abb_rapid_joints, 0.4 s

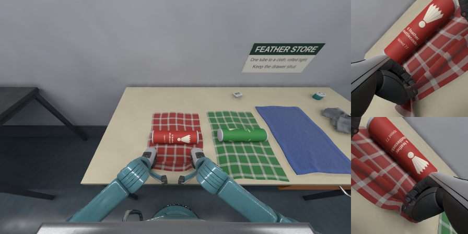R joints 8 21 -51 128 -15 -90 52, 342 -86 814, 1 1 -100, 100 0 1, 0, tips 16 42 122, 21 57 124, 5 57 124. L joints 4 21 -45 130 -15 -87 47, 342 104 814, 0 -1 -100, -100 0 0, 0, tips 16 -42 122, 20 -56 124, 4 -56 124. Torso joints 319. Base. Head 0 49. Camera 141 0 1372, 66 0 -75, 0 -100 0
T_ROB_R: MoveAbsJ [8.4,20.9,-50.7,128.0,-15.5,-89.6,52.2], vmax, fine, tool0;
T_ROB_R: g_MoveTo 0.0;
T_ROB_R: Set_thumb [16.1,42.2,122.1];
T_ROB_R: Set_index [20.6,57.0,124.3];
T_ROB_R: Set_middle [4.6,57.2,124.0];
T_ROB_L: MoveAbsJ [4.0,20.8,-44.7,129.6,-14.5,-87.3,47.5], vmax, fine, tool0;
T_ROB_L: g_MoveTo 0.0;
T_ROB_L: Set_thumb [16.3,-42.0,122.1];
T_ROB_L: Set_index [20.5,-56.4,123.9];
T_ROB_L: Set_middle [3.8,-56.1,123.5];
Set_torso [319.0];
Set_base [0.0,0.0,0.0];
Set_head [0.1,48.8];

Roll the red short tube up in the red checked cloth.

T_ROB_R: MoveAbsJ [8.5,20.8,-50.7,127.3,-15.6,-89.4,52.1], vmax, fine, tool0;
T_ROB_R: Set_thumb [19.0,67.3,110.2];
T_ROB_R: Set_index [19.7,39.9,116.8];
T_ROB_R: Set_middle [4.9,47.6,120.2];
T_ROB_L: MoveAbsJ [4.2,20.8,-44.5,129.1,-14.1,-87.3,47.3], vmax, fine, tool0;
T_ROB_L: Set_thumb [18.5,-66.1,110.0];
T_ROB_L: Set_index [19.7,-39.8,116.3];
T_ROB_L: Set_middle [4.8,-48.6,120.5];
